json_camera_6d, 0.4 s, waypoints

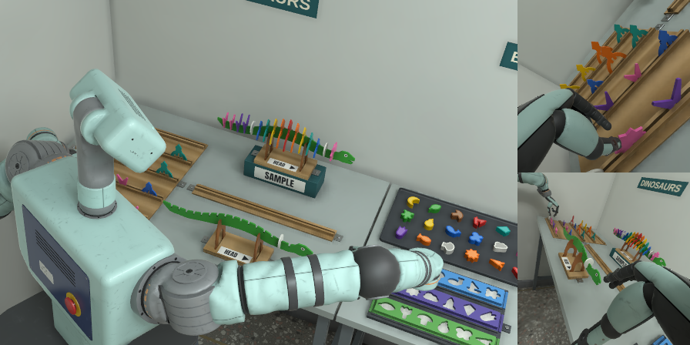R 208 236 1571, -51 64 58, -28 -76 59, 81, tips 13 -10 103, 18 89 104, 3 90 105. L -502 13 1911, -7 76 65, -39 58 -72, 6, tips 13 -25 105, 13 -53 106, 5 -36 62. Base. Camera 1354, 7 -76 -65
{"right": {"position": [0.208, 0.236, 1.571], "rotation": [-0.813, -0.140, -0.565, -0.281, -0.756, 0.592], "gripper": 0.081, "thumb": [0.013, -0.010, 0.103], "index": [0.018, 0.089, 0.104], "middle": [0.003, 0.090, 0.105]}, "left": {"position": [-0.502, 0.013, 1.911], "rotation": [0.919, 0.303, -0.252, -0.388, 0.579, -0.717], "gripper": 0.006, "thumb": [0.013, -0.025, 0.105], "index": [0.013, -0.053, 0.106], "middle": [0.005, -0.036, 0.062]}, "base": [0.000, 0.000, 0.000]}

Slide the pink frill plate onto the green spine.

{"right": {"position": [0.208, 0.236, 1.571], "rotation": [-0.813, -0.139, -0.565, -0.281, -0.756, 0.591], "gripper": 0.081, "thumb": [0.013, -0.010, 0.103], "index": [0.018, 0.089, 0.104], "middle": [0.003, 0.090, 0.105]}, "left": {"position": [-0.504, 0.033, 1.928], "rotation": [0.922, 0.298, -0.246, -0.380, 0.581, -0.720], "gripper": 0.000, "thumb": [0.013, -0.029, 0.105], "index": [0.013, -0.049, 0.106], "middle": [0.005, -0.036, 0.062]}, "base": [0.000, 0.000, 0.000]}
